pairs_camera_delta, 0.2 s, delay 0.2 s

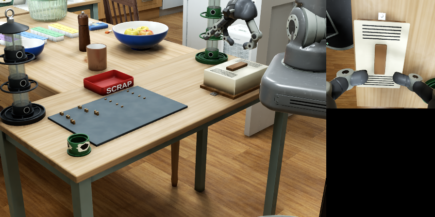R 269 -224 1660, -2 91 42, -70 -31 64, 43, tips 0 -34 158, 30 125 157, 0 32 160, -30 124 157. Base. Camera 1403, 1 -91 -42

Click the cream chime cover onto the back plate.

position x=-1 y=-10 z=-4 rotation rx=-0.3 ry=+0.2 rz=-0.5 grip=-1 thumb thumb_x=+0 thumb_y=+0 thumb_z=+0 index index_x=+0 index_y=+0 index_z=+0 middle middle_x=+0 middle_y=+0 middle_z=+0 ring ring_x=+0 ring_y=+0 ring_z=+0 | base forward=+0 left=+0 turn_left=+0.0
